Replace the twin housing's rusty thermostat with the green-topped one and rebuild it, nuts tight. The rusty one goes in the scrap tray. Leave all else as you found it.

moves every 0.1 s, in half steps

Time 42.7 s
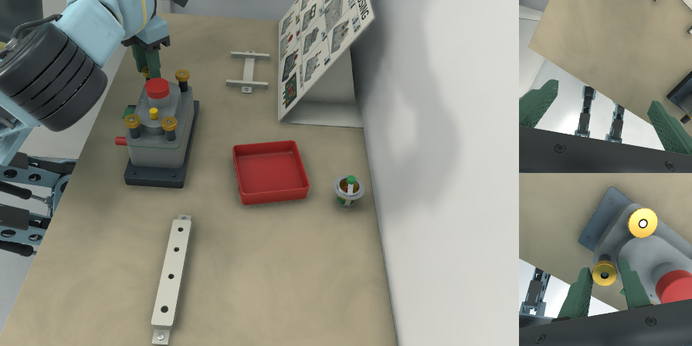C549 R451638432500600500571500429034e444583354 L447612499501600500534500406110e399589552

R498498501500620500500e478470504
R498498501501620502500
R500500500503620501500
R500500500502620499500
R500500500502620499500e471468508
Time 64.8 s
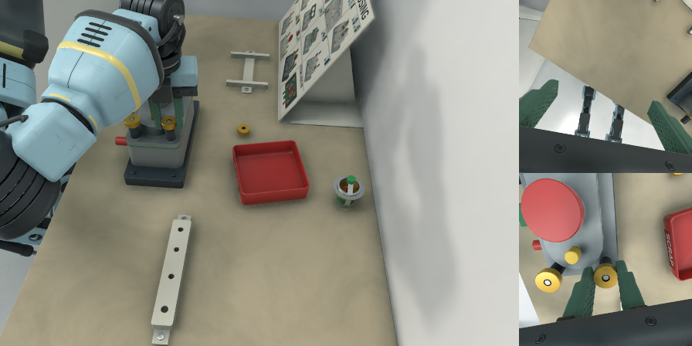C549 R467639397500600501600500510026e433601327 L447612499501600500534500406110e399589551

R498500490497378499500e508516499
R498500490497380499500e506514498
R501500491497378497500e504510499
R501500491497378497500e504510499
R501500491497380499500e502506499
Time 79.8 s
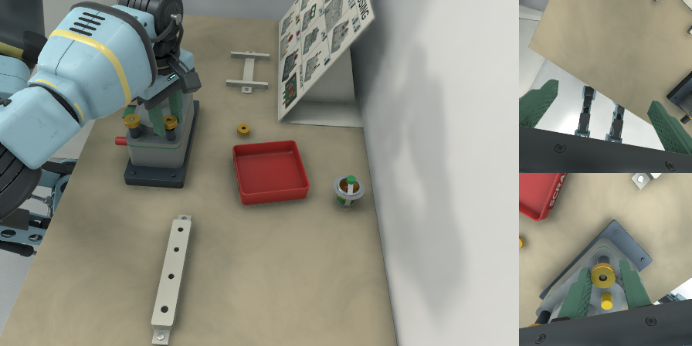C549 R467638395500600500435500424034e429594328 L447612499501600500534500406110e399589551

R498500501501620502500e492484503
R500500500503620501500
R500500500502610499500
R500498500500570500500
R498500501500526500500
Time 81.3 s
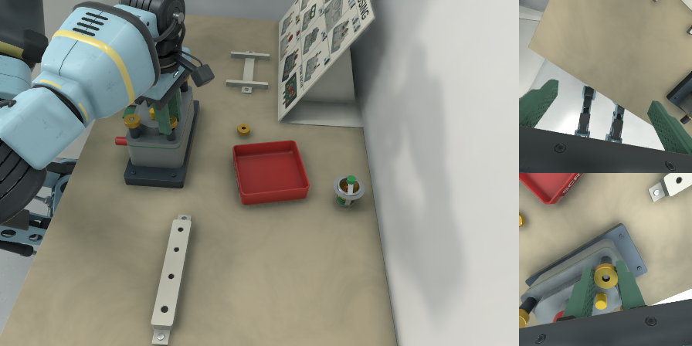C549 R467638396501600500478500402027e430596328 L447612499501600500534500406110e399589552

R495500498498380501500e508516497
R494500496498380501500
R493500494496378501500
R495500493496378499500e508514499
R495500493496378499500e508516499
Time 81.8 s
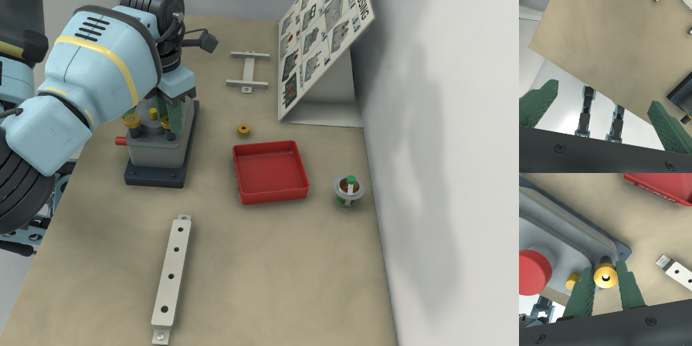C549 R467638396501600501578500437027e432599328 L447612499501600500534500406110e399589552

R497500492496380501500e506512498
R497500492496380501500e506510500
R497500492497380499500e506512500
R499500492497378499500
R499500492497378499500
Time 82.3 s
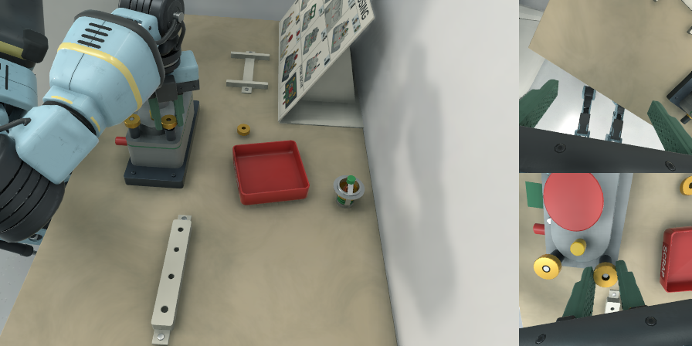C549 R467638396499600501591500543026e434602327 L447612499501600500534500406110e399589552

R500498494497380497500
R500498494497380497500
R500496494497380499500e507510502
R500496494497380499500
R500494494497378499500
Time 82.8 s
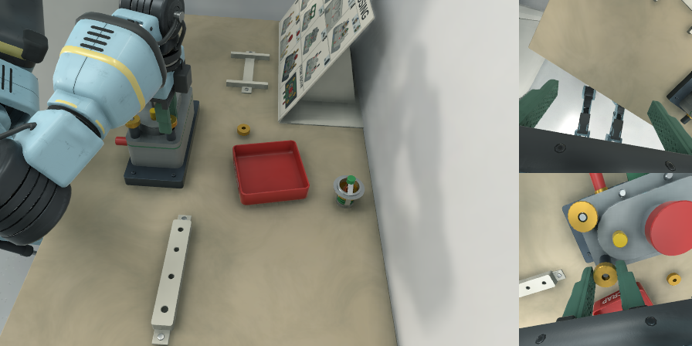C549 R467638396499600501502499600026e435604328 L447612499501600500534500406110e399589551

R500494494497380499500
R500492494497380499500e506512500
R500492494497388499500
R500492494499428498500
hold
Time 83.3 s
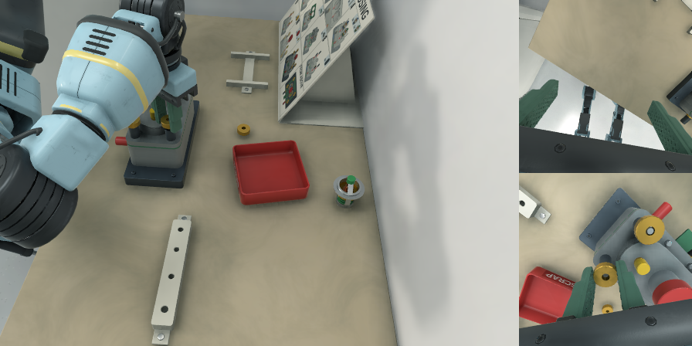C549 R467638396499600501419499558026e436606328 L447612499501600500534500406110e399589551

R501492496497496499500
hold
hold
R501492496499550498510
R501494496499600498508
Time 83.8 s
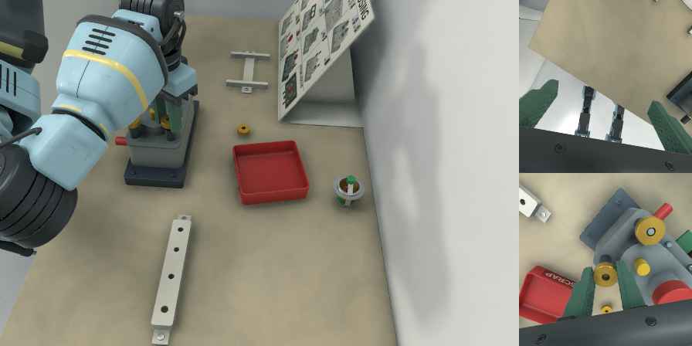C549 R467637396500600500426500567033e436606328 L447612499501600500534500406110e399589551

R499498496500620500500
R500502500500620500500
R501502502500620500500e498494501
R500502500500620500500
R500504500501620502500
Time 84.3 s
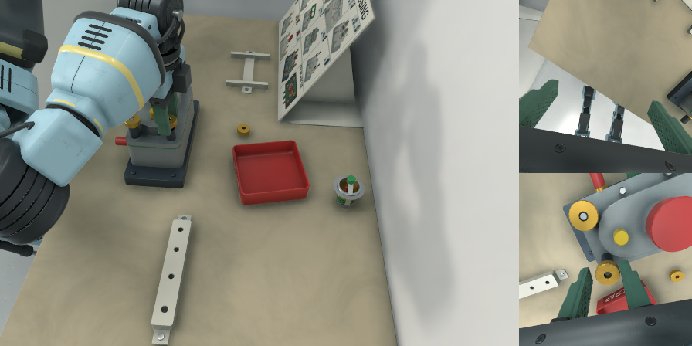C549 R467637395500600500527500596034e435603328 L447612499501600500534500406110e399589551

R500502500502612499500
R500502500500570500500e500500500
R500500500500526500500
hold
hold
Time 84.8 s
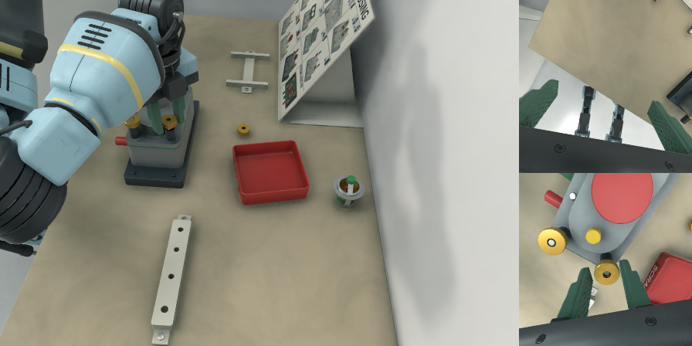C549 R467638395500600500573500569034e434603327 L447612499501600500534500406110e399589552

R500500500500450500466
R500498500500400500500
R500498500498382501500
R496496495498380501500e506512500
R496496495497380499500
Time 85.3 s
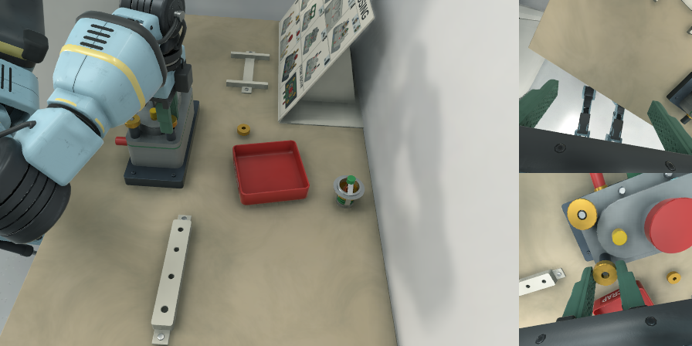C549 R467638396500600501502499600026e435604328 L447612499501600500534500406110e399589552

R496494495497378499500
R498494494497378499500
R497492492498388501500
R497492492498430501500
R497492492497474499500
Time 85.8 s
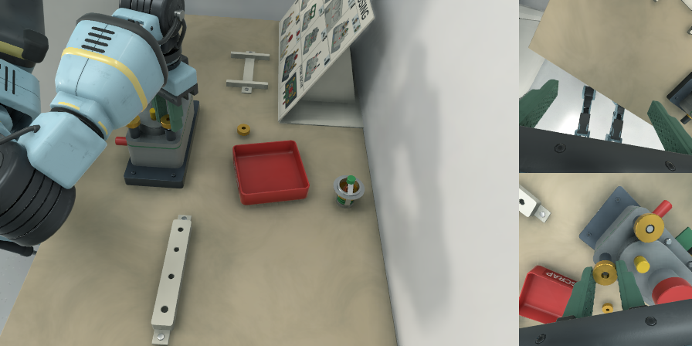C549 R467637396500600501419499558026e436605328 L447612499501600500534500406110e399589552

hold
R497498492498500501500
hold
R497494492498504501500
R497476492498524501500e501494504
R500458489498548501500e501484508
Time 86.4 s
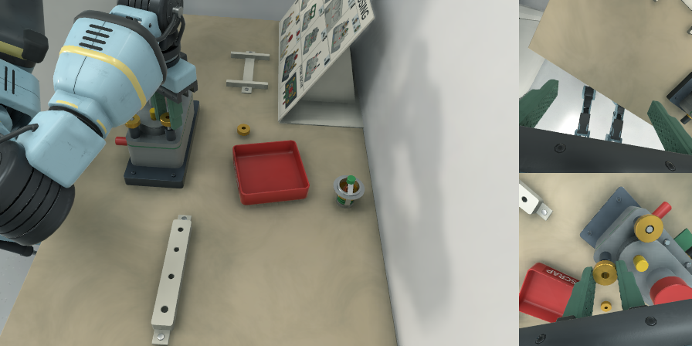C549 R467636396500600501419500559026e436605328 L447612499501600500534500406110e399589552

R521466475498574501500e499490503
R543486461500594500500e492496495
R565514444501602502500e487504488
R576534434500602500500
R581548430500602500500
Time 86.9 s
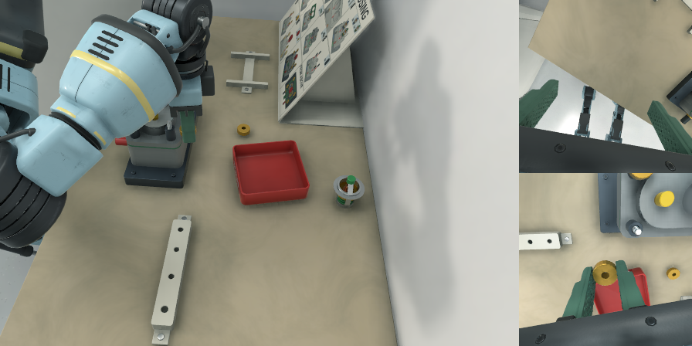C549 R479634384499600500493500600026e434605327 L447612499501600500534500406110e399589551

R581556430500602500500
R577562431499602498500
R574568435499602498500
R571574438499602498500
R562578448498602501500e512522504
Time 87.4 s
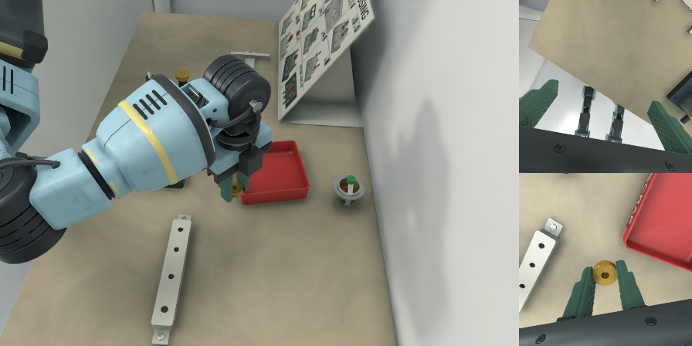C549 R500651366500600501577500563026e435610325 L446612499501600500534500406110e399589551

R538578469498602501500
R514572491499598498500
R502554499499582498500
R498534501499562498500
R499518503500536500500
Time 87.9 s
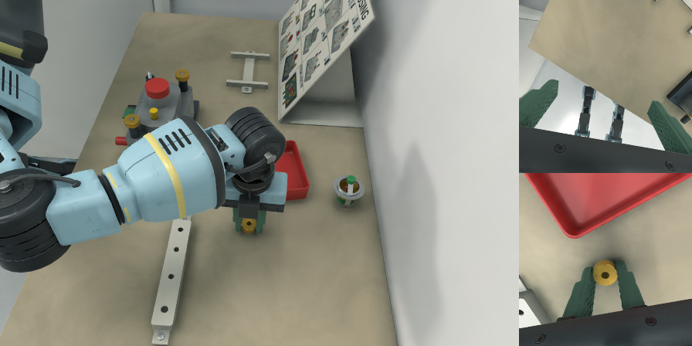C549 R504667362500600500599500488026e436614325 L446612499501600500534500406110e399589551

hold
R500506500
hold
R500506500500500500512
hold
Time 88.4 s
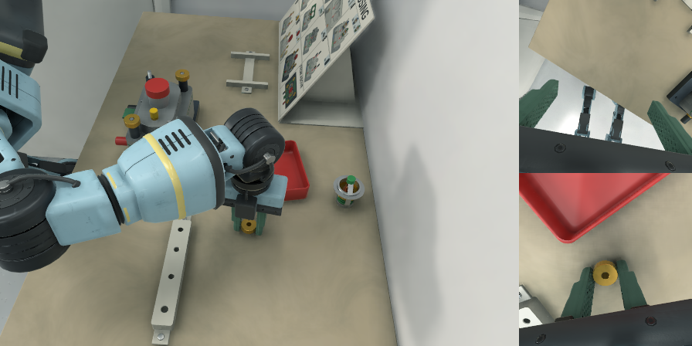C549 R504667362500600500598500482036e436614325 L446612499501600500534500406110e399589551

hold
R501502502502498499500
R501498502502502499500
R500474500500520500500
R498446505500544500500
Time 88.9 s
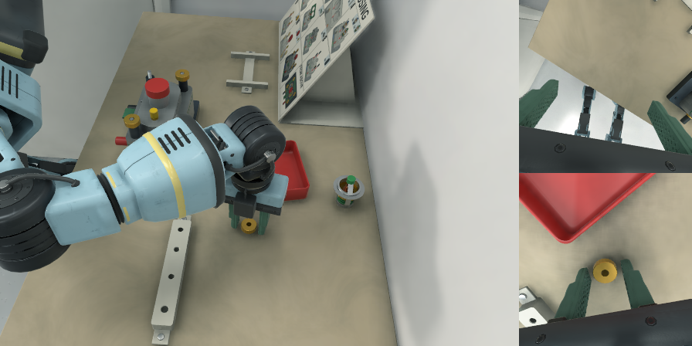C549 R504666362500600500597500476038e436613325 L447612499501600500534500406110e399589551

R486430526500568500500
R472428553500586500500
R463436573500590500500
R457444582500586500500
R454452585500584500500
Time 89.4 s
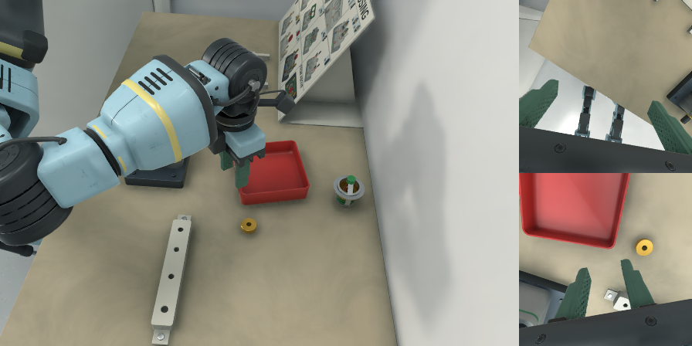C549 R497648377500600500556500417038e436604329 L447612499501600500534500406110e399589551

R454454589502584499500
R453456592503584501500
R451458593503586501500e510452539
R448460596503588501500e510450545
R447462600502590499500e505442554
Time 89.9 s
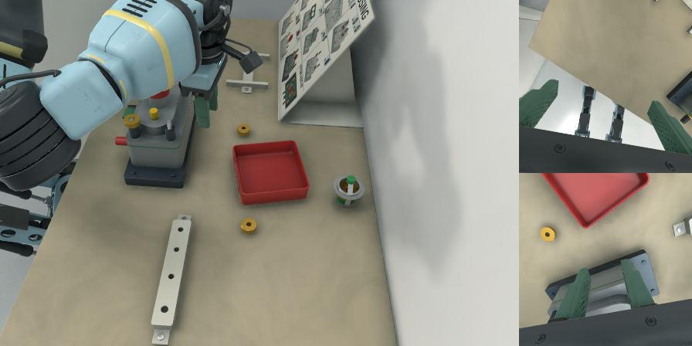C549 R482636404500600500473500404038e438591338 L447612499501600500534500406110e399589551

R446464603502592499500e502436563
R445470605503594501500
R446480603503594501500
R455502587503596501500
R468524563502592499500e494466549
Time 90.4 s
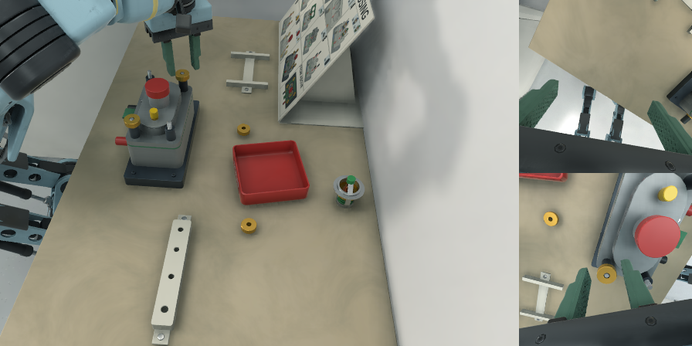C549 R469632429500600499409500459038e437574357 L446612499501600500534500406110e399589551

R484542531502578499500e510498522
R496546508503556501500e521520499
R502528499503530501500e514520493
hold
hold
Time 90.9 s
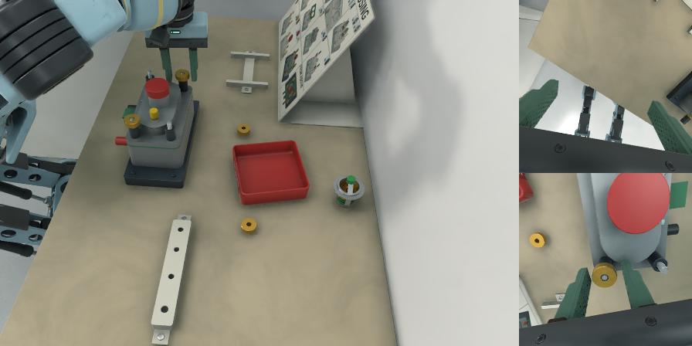C549 R468639432500600500400500493038e440576359 L447612499501600500534500406110e399589551

hold
R502500499500452500462
R502500499500402500500
R502502499497382499500e524532489
R497502499497380499500
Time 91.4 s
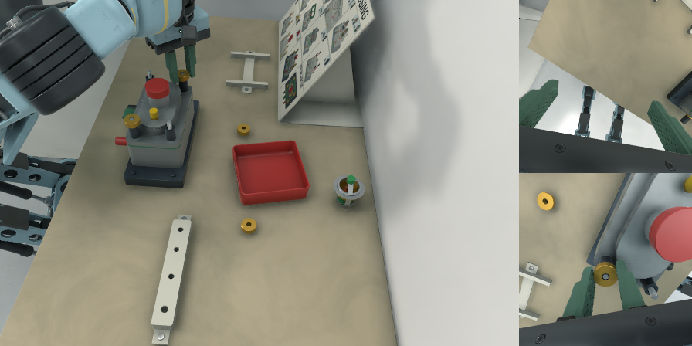C549 R468639432501600500427500432026e443580358 L447612499501600500534500406110e399589551

R497502499498380501500
R497502499498378501500e519530495
R497502499498378501500
R497502497496380501500
R497502497496380499500e516526498
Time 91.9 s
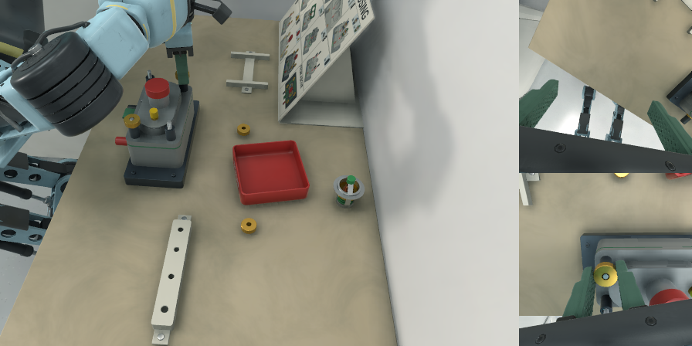C549 R468639432500600501529501404026e447587356 L447612499501600500534500406110e399589551

R497502497496380499500
R496502495496380499500
R496502495496378499500e515524501
R498502494496378499500
R498502494496380499500e513524502
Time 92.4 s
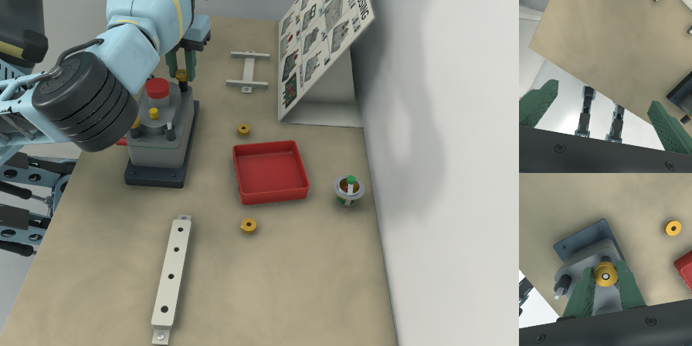C549 R468639433500600501599500485026e451593356 L447612499501600500534500406110e399589551

R498502494496380499500
R500502494496380499500e511522502
R500502494497380499500
R500502494497380499500e511522500
R502502493497380499500
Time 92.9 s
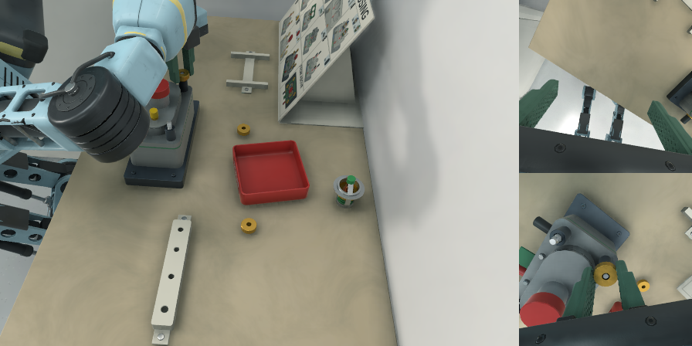C549 R468639432499600501566500575026e454599356 L446612499501600500534500406110e399589551

R502502493497380499500e510520503
R502502495497380497500
R502502495497380497500e510522505
R502502495497380499500
R502502495496380499500
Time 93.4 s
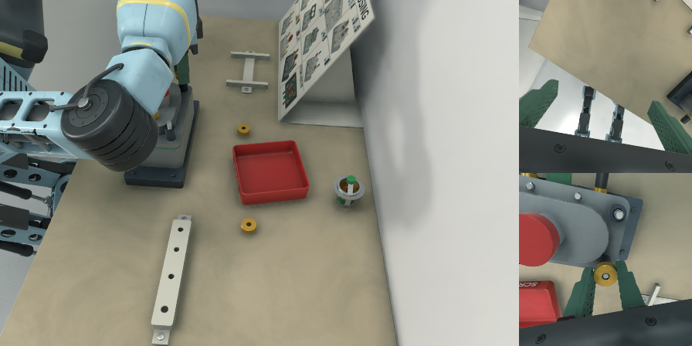C549 R467638432499600501462499592026e457604357 L446612499501600500534500406110e399589551

R502502495496380499500e508518505
R503502497495388498500
R501502497497428499500
hold
hold
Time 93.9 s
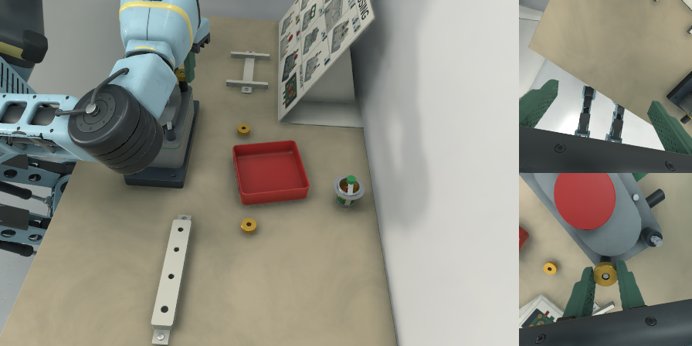C549 R468638432499600500409499541026e458607358 L446612499501600500534500406110e399589551

hold
R501502497499550498510
R501502497499598498508
R499502498500618500500
R500500500502620499500e493484498
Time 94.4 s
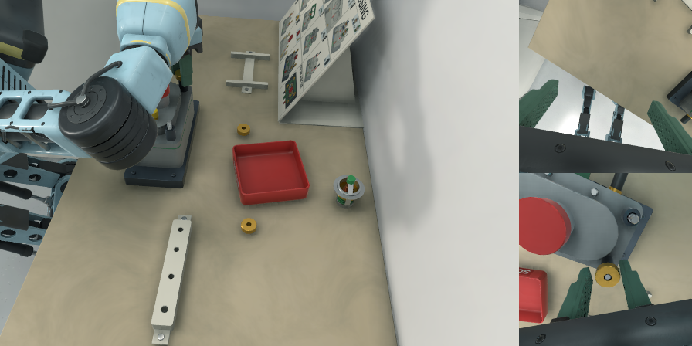C549 R468639432500600500455500589034e456603357 L446612499501600500534500406110e399589551

R501500502502620499500
R501500502502620499500
R500498500502620499500e490480497
R500498500502620499500
R500500500503620501500
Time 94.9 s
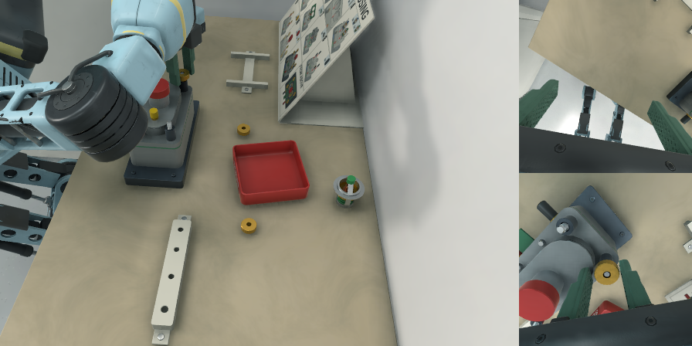C549 R468639432500600500551500586034e454598356 L446612499501600500534500406110e399589551

R498500501503620501500e491482499
R500500500500620500500
R500500500500620500500
R500500500502620499500e489480498
R500500500502620499500
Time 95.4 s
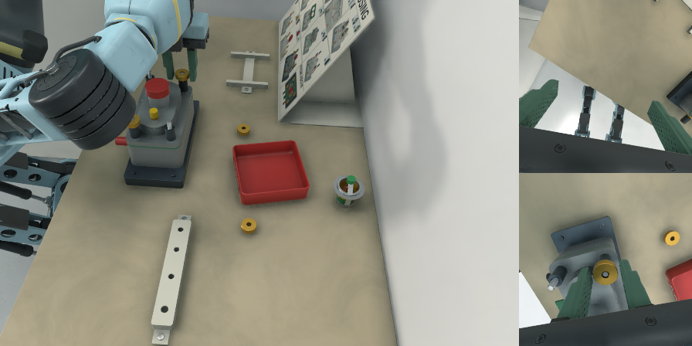C549 R468639432500600500598500481034e451592356 L446612499501600500534500406110e399589551

R500500500503620501500
R500498500503620501500e487480500
R500500500502620499500
R500500500502620499500
R498500501503620501500e486476503
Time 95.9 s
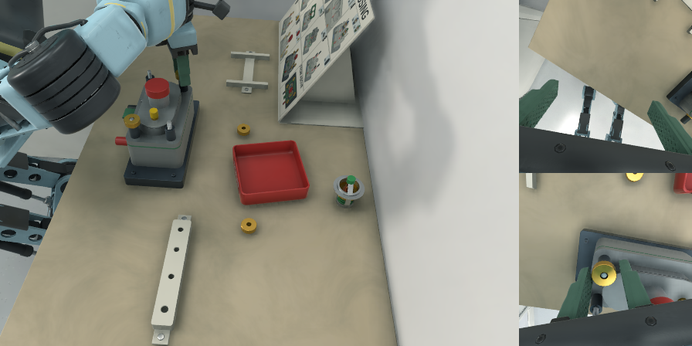C549 R468639432501600500526500403034e447586356 L447612499501600500534500406110e399589551

R498500501503620501500
R500500500501620502500
R500500500500620500500e484476508
R500500500502620499500
R500500500502612499500
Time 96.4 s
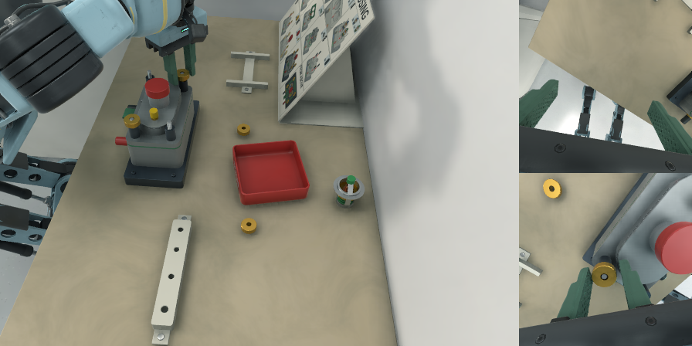C549 R468639432500600500425500434034e443579358 L447612499501600500534500406110e399589552

R500498500500572500500
R500498500500526500500
R500500500
hold
R500500500500490500466
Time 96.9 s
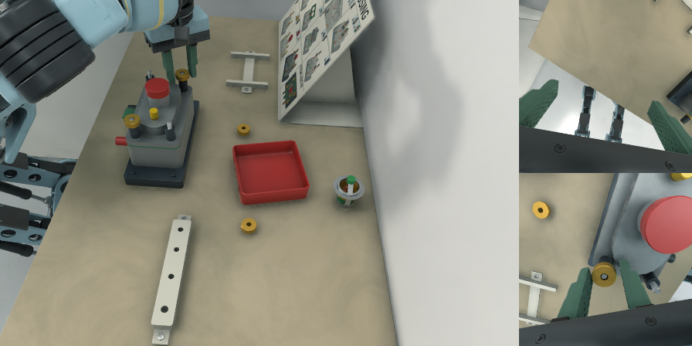C549 R468639432500600500413500450034e441576359 L447612499501600500534500406110e399589551

R501500502500450500500
R498500501498406501500e521526492
R498500501498384501500
R497500499498378501500
R497500499498378501500e519530493
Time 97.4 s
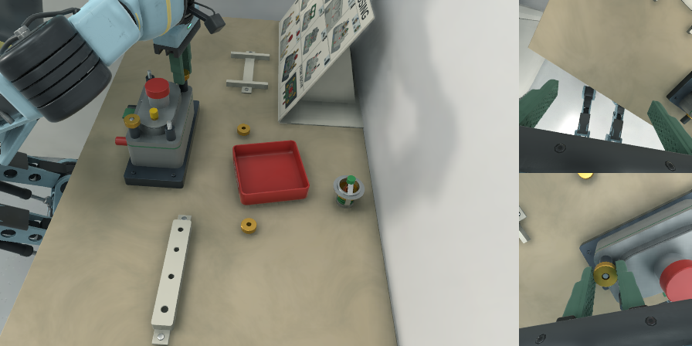C549 R468639432501600500485501401026e445582357 L447612499501600500534500406110e399589552

R497500499498380501500
R497500499498380501500e518528498
R497500499496378499500
R499500496496380499500e517526500
R499500496497380499500
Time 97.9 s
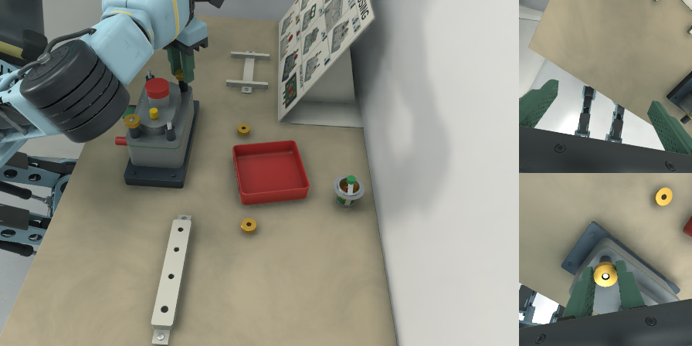C549 R468639432500600501582501443026e449589356 L447612499501600500534500406110e399589552

R499500496497380499500
R499500496496378499500e513524502
R499502496495378498500
R501502496497380499500
R501502496497380499500e511520500
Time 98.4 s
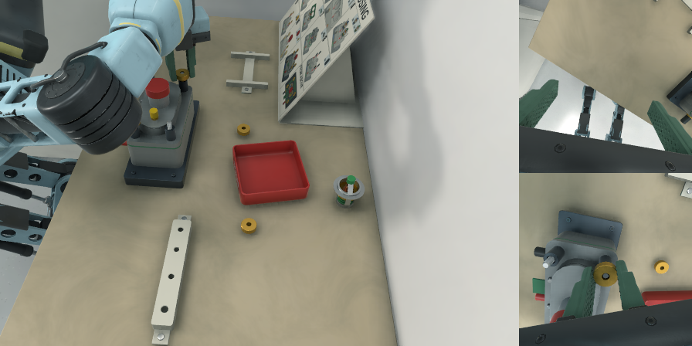C549 R468638432499600501587500549026e452595356 L446612499501600500534500406110e399589551

R501502496497380499500
R501502496497378499500e511524502
R501502496497380499500
R502502495497380499500e510520503
R503502497497380499500
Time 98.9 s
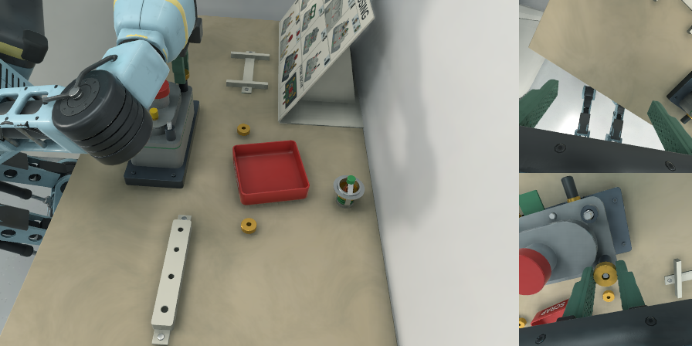C549 R468638432500600501495499600026e455600357 L446612499501600500534500406110e399589551

R503502497497380499500e510520505
R503502497497380499500
R501502497497378499500e508518505
R501502497497388499500
R501502497497428499500e506512504
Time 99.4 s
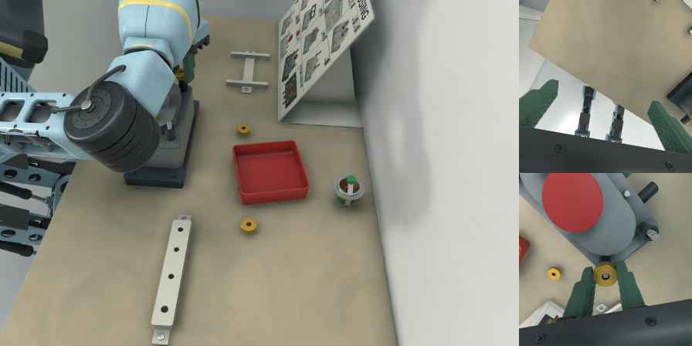C549 R468638432499600501414499551026e457605357 L447612499501600500534500406110e399589552

hold
R501502497497496499500
hold
R501502497497508499510
R501502497499544498508e490476495
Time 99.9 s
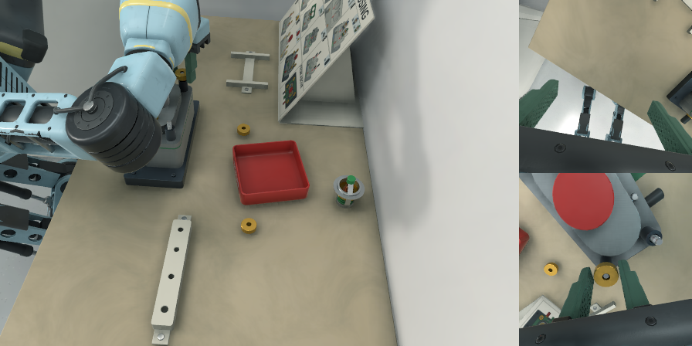C549 R468639432499600500411499546036e458606358 L447612499501600500534500406110e399589552

R502500499499582498500e490476495
R500498500499604498500
R499500503502614499500e492484496
R498498501502618499500
R499500498502620499500e492486496
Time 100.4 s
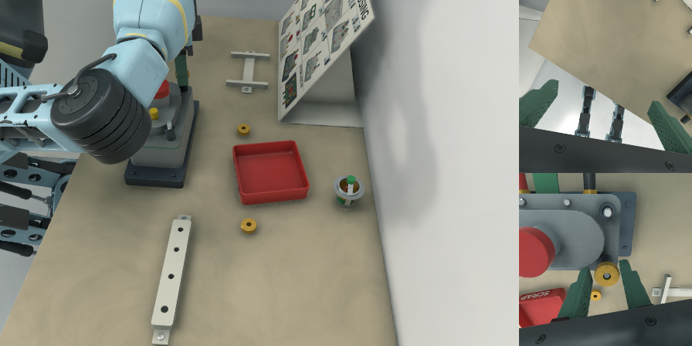C549 R468639432500600500480500598034e455600357 L447612499501600500534500406110e399589552

R500500500502622499500
R501500502503620501500
R501498502503620501500e491482499
R500500500500620500500
R500500500500620500500
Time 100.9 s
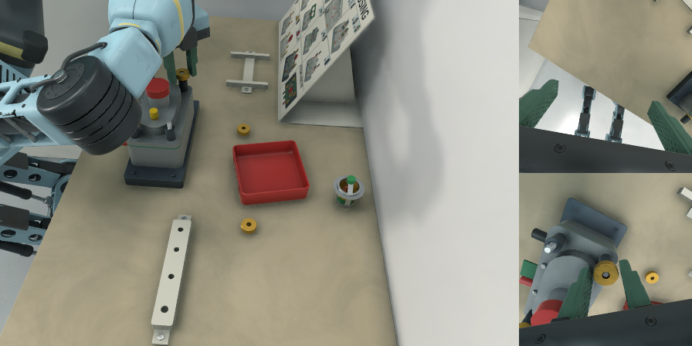C549 R468639432500600500586500551034e452595356 L447612499501600500534500406110e399589551

R500500500502620499500e489480498
R500500500502620499500
R500500500503620501500
R500498500503620501500e487480500
R500500500502620499500
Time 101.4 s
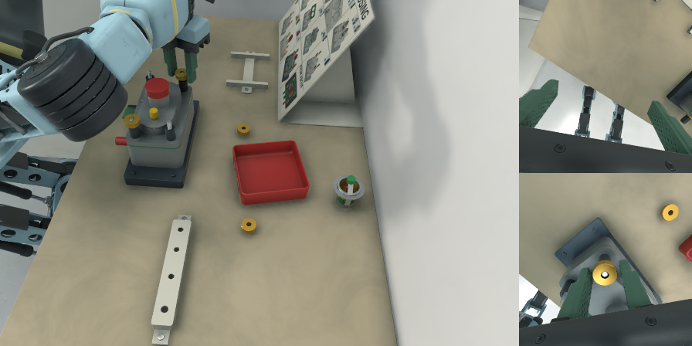C549 R468639432500600500584500446034e449589356 L446612499501600500534500406110e399589551

R500500500500620500500
R498500501503620501500e486476503
R500500500503620501500
R500500500502618499500
R500498500500618500500e481474507
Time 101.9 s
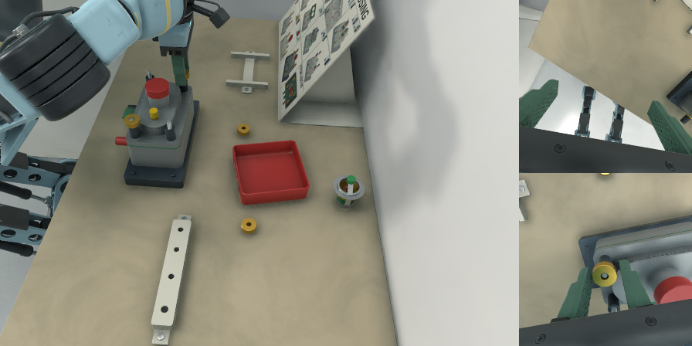C549 R468639432500600500489500401034e444582357 L447612499501600500534500406110e399589551

R498500501503620501500
R500500500502620499500
R500500500500618500500
R500500500500584500500
R500500500502536499500
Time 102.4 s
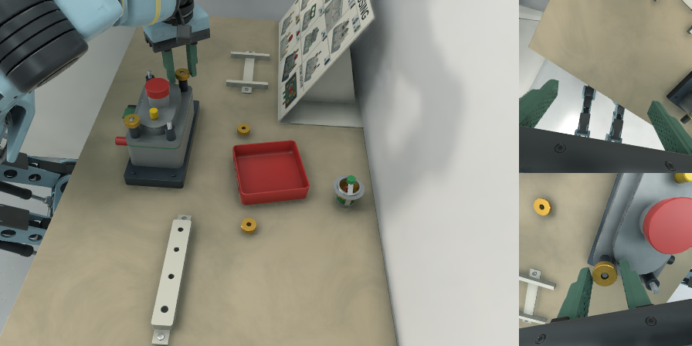C549 R468639432500600500413500450034e439574360 L446612499501600500534500406110e399589551

R500500500
R500500500500500500500
R500498500500498500466e508506497
R500500500500464500500e526532489
R499500498498418501500
